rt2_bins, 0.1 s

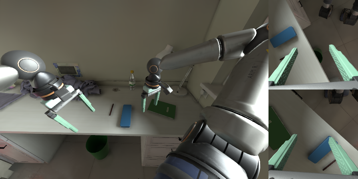R 299 -364 207, 0 0 -100, 17 98 0, 80. L 401 -70 273, -13 -23 -96, -37 91 -17, 80. Camera 104 -61 569, 59 -56 -58, -69 -72 0

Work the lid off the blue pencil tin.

0 137 136 119 128 128 116 0 126 123 116 115 138 148 0
